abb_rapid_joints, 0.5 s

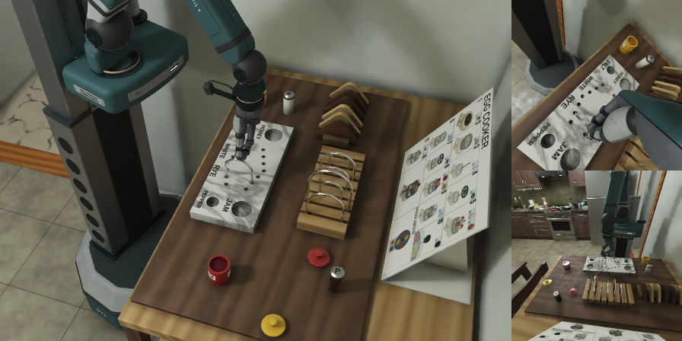R joints -3 22 119 39 -105, 469 -16 130, 18 -57 -80, -25 76 -60, 0, tips 13 41 125, 20 49 124, 4 49 124. Torso joints 714. Base. Camera 1046 -738 1066, -40 55 -73, 81 59 0
MoveAbsJ [-2.9,22.2,119.0,39.0,-105.1], vmax, fine, tool0;
g_MoveTo 0.0;
Set_thumb [12.9,41.0,125.1];
Set_index [20.5,48.7,124.0];
Set_middle [4.3,49.2,124.0];
Set_torso [713.9];
Set_base [0.0,0.0,0.0];

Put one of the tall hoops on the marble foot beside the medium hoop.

MoveAbsJ [-9.3,28.4,101.1,50.8,-98.7], vmax, fine, tool0;
g_MoveTo 18.0;
Set_thumb [15.0,30.2,124.0];
Set_index [21.4,63.8,125.8];
Set_middle [4.4,63.3,125.4];
Set_base [-0.1,0.0,0.0];
